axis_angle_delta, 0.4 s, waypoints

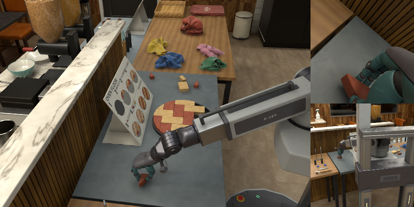R 609 313 834, 0 0 -100, 98 19 0, 22, tips 16 29 121, 23 65 122, 6 66 123, -8 30 73, -16 31 64. Base. Camera 277 969 1745, 31 -75 -59, -93 -37 -2

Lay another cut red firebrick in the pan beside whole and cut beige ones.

position: -1.7 -1.6 3.9; rotation: -0.01 -0.01 1.00 17.4; gripper: 0.7; thumb: 0.2 2.2 -0.8; index: -0.1 -1.0 -0.3; middle: 0.0 -1.4 -0.5; ring: 0.0 -0.2 -0.6; little: 0.0 -0.1 -0.5
base: 0.0 0.0 0.0
